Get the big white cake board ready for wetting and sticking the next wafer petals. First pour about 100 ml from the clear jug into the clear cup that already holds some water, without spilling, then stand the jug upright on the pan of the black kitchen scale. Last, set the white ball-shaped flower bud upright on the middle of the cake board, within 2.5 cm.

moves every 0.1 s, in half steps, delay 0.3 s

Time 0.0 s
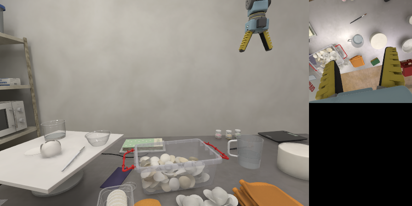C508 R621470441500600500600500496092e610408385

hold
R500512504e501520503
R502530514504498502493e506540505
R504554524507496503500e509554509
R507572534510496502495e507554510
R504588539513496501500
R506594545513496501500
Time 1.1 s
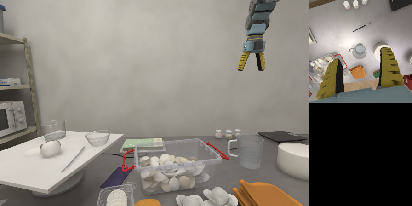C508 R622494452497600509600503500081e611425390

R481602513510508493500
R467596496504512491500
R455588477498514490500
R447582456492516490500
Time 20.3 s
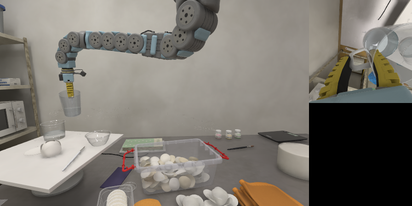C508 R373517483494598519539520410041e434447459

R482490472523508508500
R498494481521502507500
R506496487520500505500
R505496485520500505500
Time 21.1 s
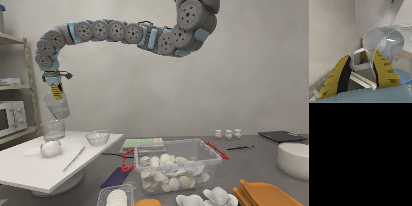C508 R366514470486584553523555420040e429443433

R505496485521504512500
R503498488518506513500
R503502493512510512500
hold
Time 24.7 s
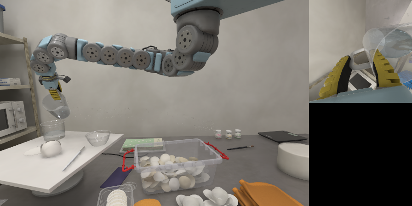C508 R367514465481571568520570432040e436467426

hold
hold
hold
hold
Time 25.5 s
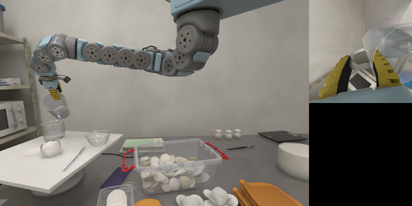C508 R367514465481571568520570432040e436467426

hold
hold
hold
hold
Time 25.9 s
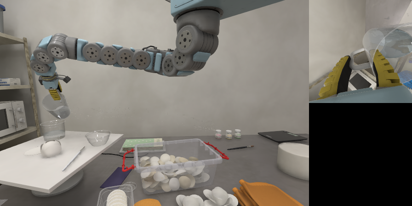C508 R367514465481571568520570432040e436467426

hold
hold
hold
hold
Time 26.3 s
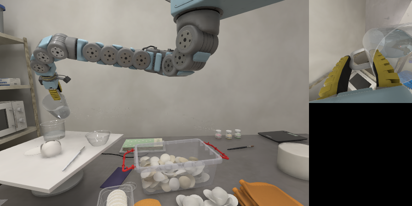C508 R367514465481571568520570432040e436467426

hold
hold
hold
hold
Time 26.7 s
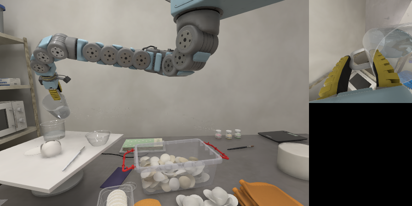C508 R367514465481571568520570432040e436467426

hold
hold
hold
hold
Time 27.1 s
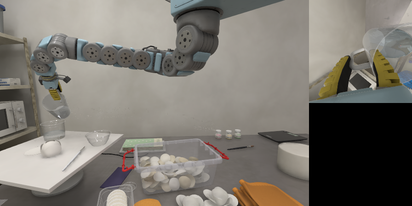C508 R367514465481571568520570432040e436467426

hold
hold
hold
hold
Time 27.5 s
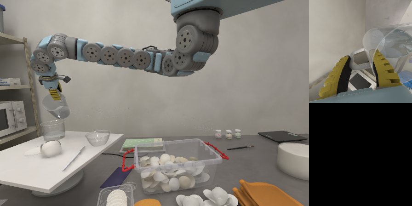C508 R367514465481571568520570432040e436467426

hold
hold
hold
hold
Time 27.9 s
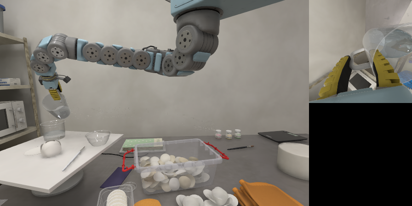C508 R367514465481571568520570432040e436467426

hold
hold
hold
hold
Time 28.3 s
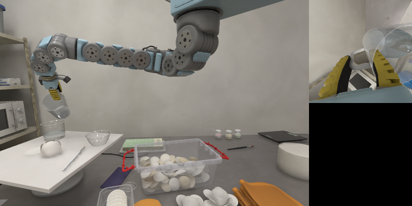C508 R367514465481571568520570432040e436467426

hold
hold
hold
hold
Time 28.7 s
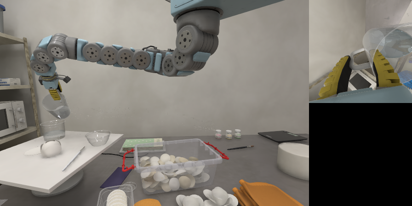C508 R367514465481571568520570432040e436467426

hold
hold
hold
hold
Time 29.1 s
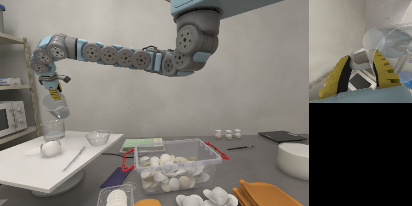C508 R367514465481571568520570432040e436467426

hold
hold
hold
hold
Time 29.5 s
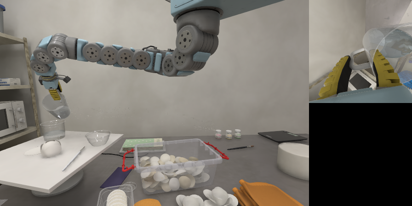C508 R367514465481571568520570432040e436467426

hold
hold
hold
hold
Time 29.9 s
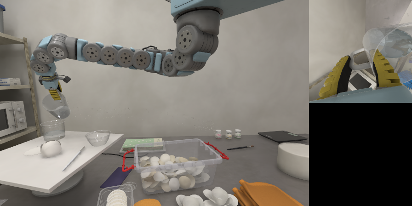C508 R367514465481571568520570432040e436467426

hold
Re498508499
hold
hold
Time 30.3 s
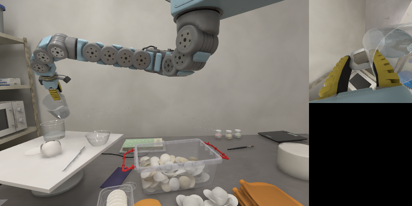C508 R367514465481571568520570432040e436467426

hold
hold
Re496568485
hold
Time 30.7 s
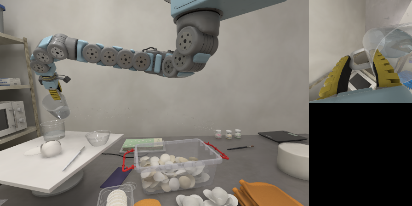C508 R367514465481571568520570432040e436468426

Re493572477
Re494548475
Re493530477
R498498499e492524479
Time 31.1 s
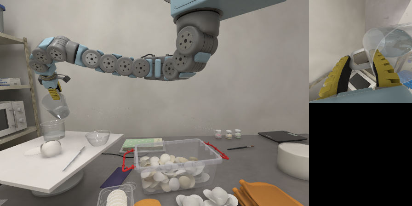C508 R367514465481572567520570431040e435479424

Re494522480
R498496499
hold
hold
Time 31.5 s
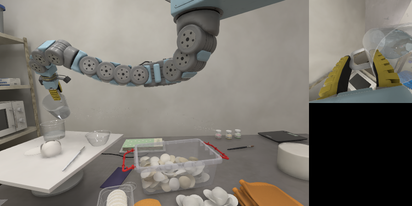C508 R367514465481571567520570431040e434483420

hold
hold
hold
hold
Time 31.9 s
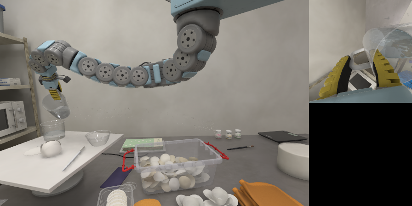C508 R367514465481571568520570432040e433485419

hold
hold
hold
hold
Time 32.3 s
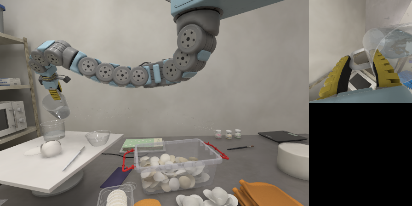C508 R367514465481571568520570432040e433485419

hold
hold
hold
hold
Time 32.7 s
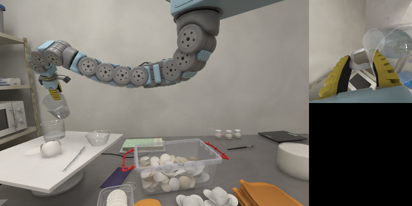C508 R367514465481571568520570432040e433485419

hold
hold
hold
hold
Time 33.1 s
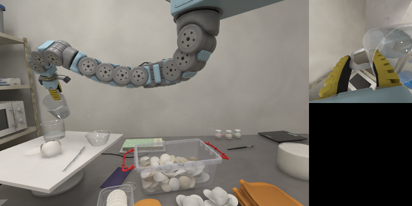C508 R367514465481571568520570432040e433485419

hold
hold
hold
hold
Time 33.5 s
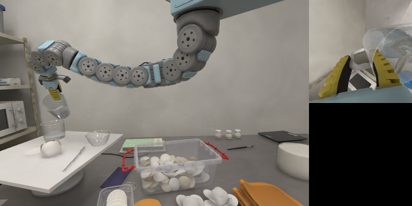C508 R367514465481571568520570432040e433485419

hold
hold
hold
hold
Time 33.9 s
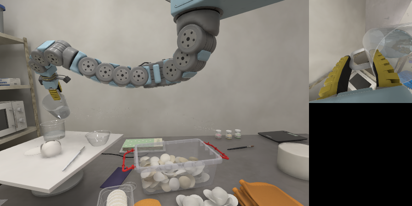C508 R367514465481571568520570432040e433485419

hold
hold
hold
hold
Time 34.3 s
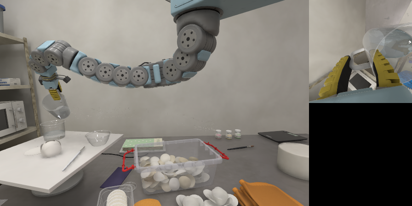C508 R367514465481571568520570432040e433485419

hold
hold
hold
hold
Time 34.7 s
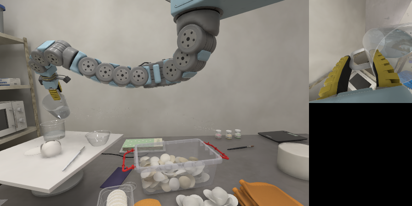C508 R367514465481571568520570432040e433485419

hold
hold
hold
hold
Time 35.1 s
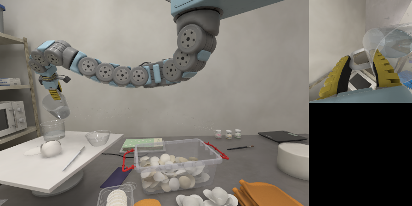C508 R367514465481571568520570432040e433485419

hold
hold
hold
hold
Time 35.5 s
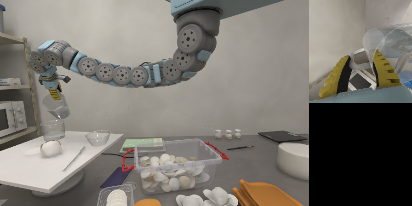C508 R367514465481571568520570432040e433485419

hold
hold
hold
hold
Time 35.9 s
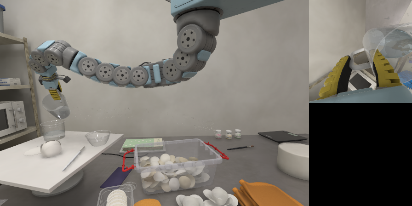C508 R367514465481571568520570432040e433485419

hold
hold
hold
hold
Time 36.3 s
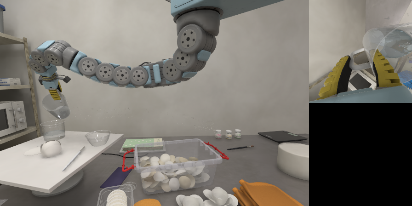C508 R367514465481571568520570432040e433485419

hold
hold
hold
hold
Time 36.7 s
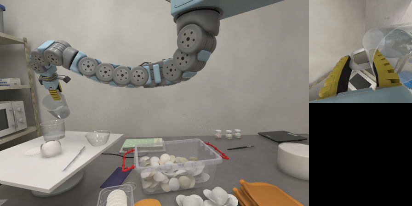C508 R367514465481571568520570432040e433485419

hold
hold
hold
hold
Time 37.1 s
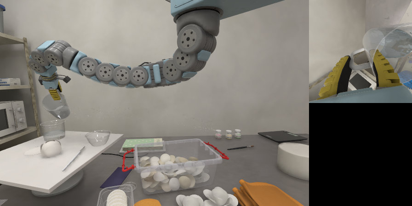C508 R367514465481571568520570432040e433485419

hold
hold
hold
hold
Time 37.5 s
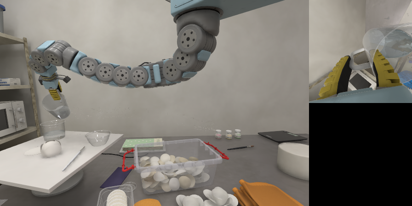C508 R367514465481571568520570432040e433485419

hold
hold
hold
hold
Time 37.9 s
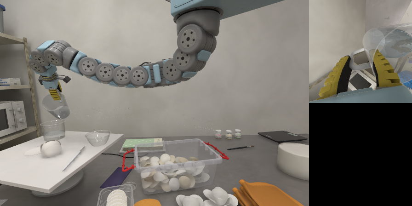C508 R367514465481571568520570432040e433485419

hold
hold
hold
hold
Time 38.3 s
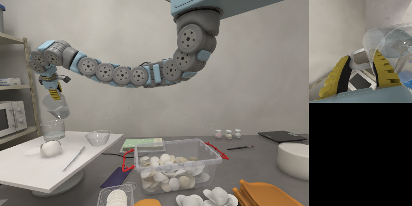C508 R367514465481571568520570432040e433485419

hold
hold
hold
hold
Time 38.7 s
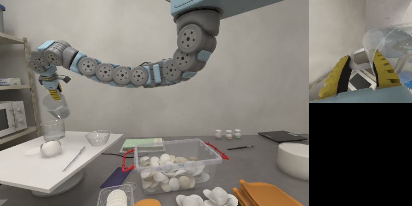C508 R367514465481571568520570432040e433485419

hold
hold
hold
hold
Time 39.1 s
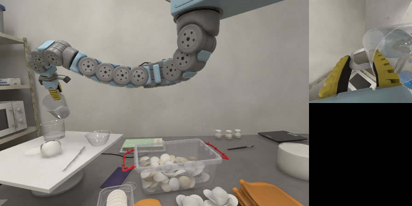C508 R367514465481571568520570432040e433485419

hold
hold
hold
hold
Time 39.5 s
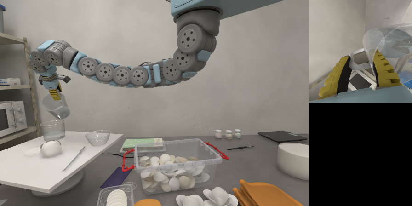C508 R367514465481571568520570432040e433485419

hold
hold
hold
hold
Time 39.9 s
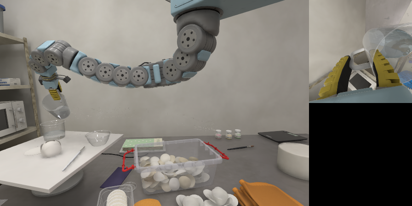C508 R367514465481571568520570432040e433485419

hold
hold
hold
hold
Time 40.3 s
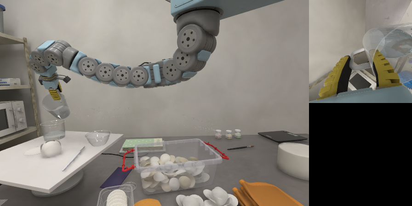C508 R367514465481571568520570432040e433485419

hold
hold
R500498496505500502500e504512486
R502498490511500505500e509528471
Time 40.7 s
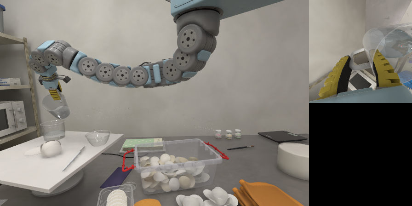C508 R367514465481571568520570432040e433485419

R506498483517500506500e510542454
R506496481521500507500e512550444
R505492478522500505500e509548441
R506496481522500505500e507548446
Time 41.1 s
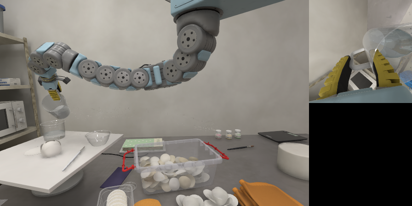C508 R367514464480567572519575436040e434488416

R501494487515500505500e504534462
Re498518479
R500494500
R499496502
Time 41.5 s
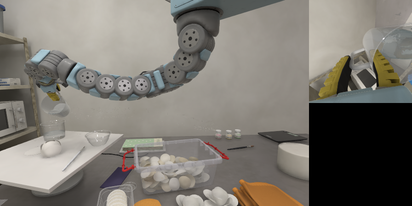C508 R368513460476554581515584448040e436499404

R497502507493500497500
R495506515483500494500
R494506524476500494500
R493510525472500494500
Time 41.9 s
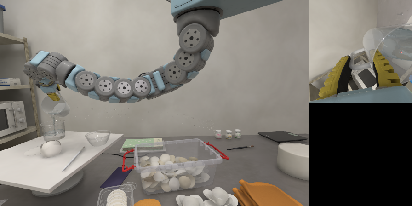C508 R368514460477555580515584447040e436500403

R490508526468500492500
R491504529467500491500
R489500528465500491500
R493498525465500491500e483424585
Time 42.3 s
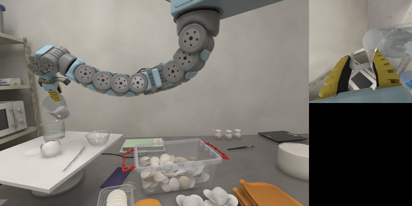C508 R367516465481572567520570431040e431491415

R493500525465498491500
R497502527465498491500
R506504531469490490500
R519508540474480490500
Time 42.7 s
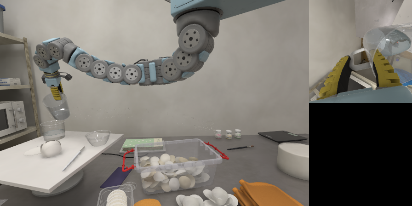C508 R365516471487586549524551417040e428479428

R530514545477474492500e524492577
R531514547481470494500e533482581
R539520551482468492500
R541524550483468490500
